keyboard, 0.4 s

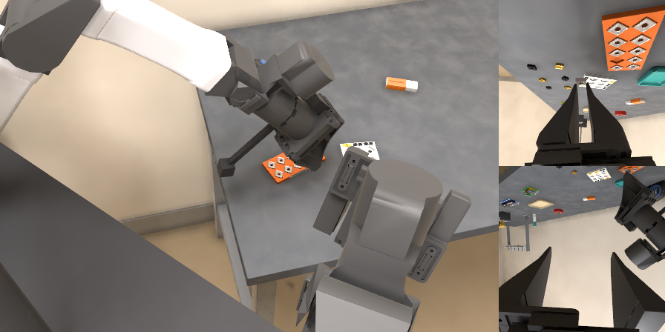R 150 530 334, 35 44 83, -89 -11 44, 75. L 108 720 562, 63 77 14, -36 12 93, 11. Camera 779, 0 79 61, 100 0 0

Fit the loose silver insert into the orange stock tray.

L> d1 f5 w17 k6 q21 j2 x4
